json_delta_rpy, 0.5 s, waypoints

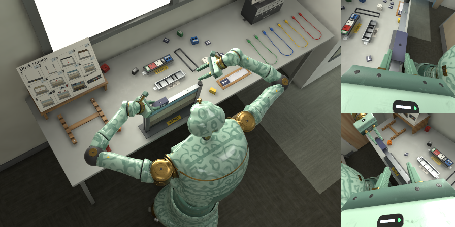R 437 -235 1139, 33 68 -65, 90 -44 0, 46. L 449 33 1021, 2 -79 -62, -100 -2 -1, 32. Base. Camera -273 558 2642, 35 -31 -88, -55 -83 8

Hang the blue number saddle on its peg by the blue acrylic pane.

{"right": {"position": {"x": 0.4, "y": 0.1, "z": -0.2}}, "left": {"position": {"x": -1.0, "y": -0.7, "z": -12.4}, "rotation": {"roll": -0.1, "pitch": 0.1, "yaw": 0.0}, "grip": 0.21}}
